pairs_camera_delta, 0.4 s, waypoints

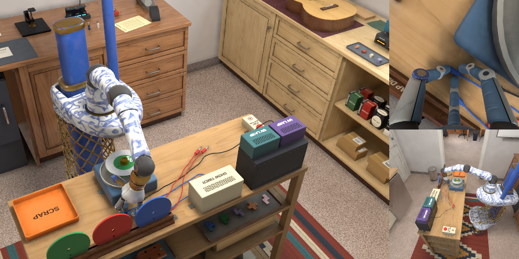R -266 313 1730, -35 72 59, 77 -14 63, 19, tips 0 -17 146, 16 9 146, -15 9 146. Base. Camera 1385, 5 -76 -64

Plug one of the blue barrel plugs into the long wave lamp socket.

position x=-2 y=+4 z=+0 rotation rx=+0.2 ry=+0.1 rz=+0.0 grip=+3 thumb thumb_x=+0 thumb_y=-3 thumb_z=+1 index index_x=+0 index_y=+0 index_z=+0 middle middle_x=-2 middle_y=+0 middle_z=+1 | base forward=+0 left=+0 turn_left=+0.0
